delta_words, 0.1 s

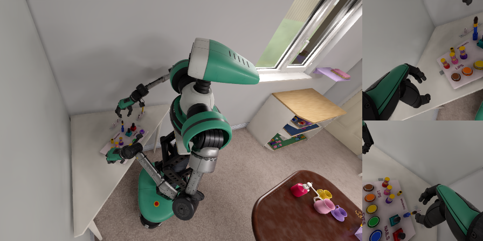R -194 813 774, -2 100 1, -94 -2 -33, 32, tips 15 23 124, 24 70 125, 6 70 125, -10 40 66, -21 39 59. L -165 868 476, 0 100 1, 96 0 -27, 38, tips 15 -21 125, 24 -73 126, 6 -73 126, -10 -40 66, -21 -39 60. Base. Camera 1019, 16 70 70, 97 -23 0

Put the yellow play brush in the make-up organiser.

R right 16 down 11 away 44 cw 9 close 1t500500500i500499500m500500500r500500500l500500500 L right 0 open 1t500500500i500500500m500500500r500500500l500500500 B500500500
